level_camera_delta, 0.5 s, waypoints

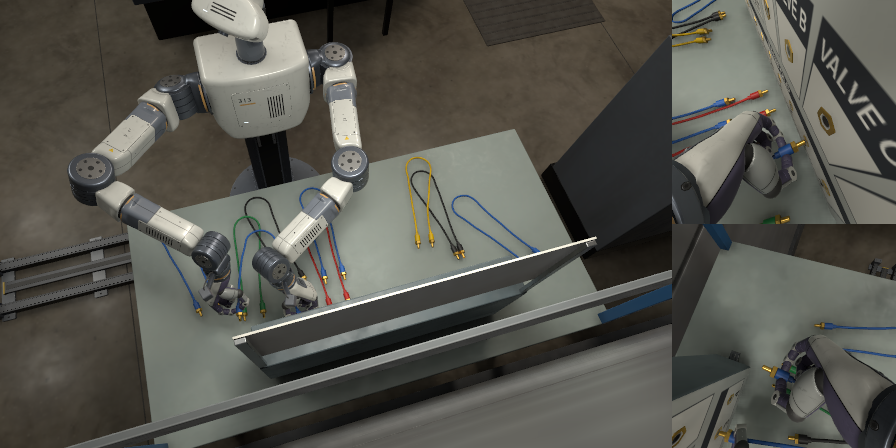R -218 1255 286, 65 70 -29, -76 62 -22, 3, tips 20 33 107, 20 57 109, 7 45 63, -10 43 55, -22 42 51. L -72 1304 280, -21 84 -50, -89 -37 -26, 4, tips 20 -33 107, 20 -58 107, 6 -45 62, -10 -43 56, -22 -42 50. Base. Camera 1350, 2 92 39, 100 -2 0

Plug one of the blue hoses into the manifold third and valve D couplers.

R500500500500500500497t501509495i501488493m500500500r499501500l500500500 L505497491500500500496t501490495i501511493m500500500r500499499l500500500 B500500500
